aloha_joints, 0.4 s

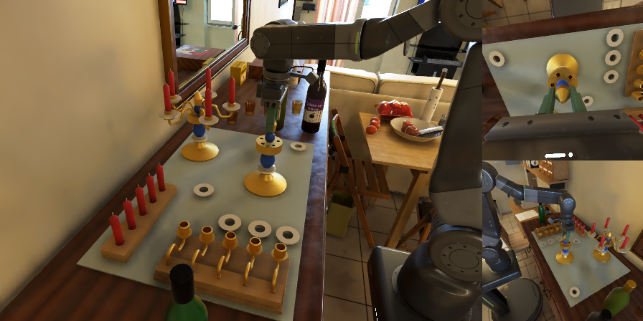R joints 19 25 75 0 81 163, 495 -219 203, 0 0 -100, 4 100 0, 28. Torso joints 514. Base. Camera 408 521 563, 18 -82 -54, -97 -25 4
[0.333, 0.432, 1.302, 0.001, 1.408, 2.850, 0.26, 0.514, 0.000, 0.000, 0.000]

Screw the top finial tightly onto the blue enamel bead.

[0.332, 0.433, 1.305, 0.002, 1.407, 2.849, 0.40, 0.513, 0.000, 0.000, 0.000]
